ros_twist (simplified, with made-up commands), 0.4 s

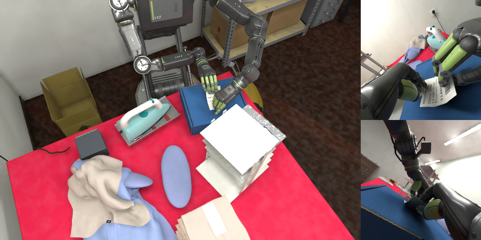R 505 141 107, 82 0 -57, 57 1 82, 0, tips 15 46 123, 20 59 125, 4 59 125, -12 54 121, -28 58 109. L 588 130 95, 11 -30 -95, -33 89 -32, 0, tips 15 -44 122, 23 -51 126, 4 -49 124, -12 -51 122, -28 -90 109. Base. Camera 1316 -208 1309, -49 11 -86, 24 97 -1

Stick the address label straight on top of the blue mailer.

right_twist: {linear: {x: 0.000, y: 0.000, z: 0.000}, angular: {x: 0.00, y: 0.00, z: 0.00}}
right_gripper: {position: 0.035}
right_thumb: {thumb_x: 0.000, thumb_y: -0.067, thumb_z: 0.004}
right_index: {index_x: 0.003, index_y: 0.022, index_z: 0.003}
right_middle: {middle_x: 0.000, middle_y: 0.021, middle_z: 0.003}
right_ring: {ring_x: 0.000, ring_y: 0.034, ring_z: 0.002}
right_little: {little_x: 0.000, little_y: 0.031, little_z: 0.000}
left_twist: {linear: {x: 0.001, y: 0.000, z: -0.001}, angular: {x: 0.00, y: 0.00, z: 0.00}}
left_gripper: {position: 0.000}
left_thumb: {thumb_x: -0.003, thumb_y: 0.001, thumb_z: -0.001}
left_index: {index_x: 0.000, index_y: 0.000, index_z: 0.000}
left_middle: {middle_x: 0.000, middle_y: 0.000, middle_z: 0.000}
left_ring: {ring_x: 0.000, ring_y: 0.000, ring_z: 0.000}
left_little: {little_x: 0.000, little_y: 0.000, little_z: 0.000}
cmd_vel: {linear: {x: 0.000, y: 0.000}, angular: {z: 0.000}}
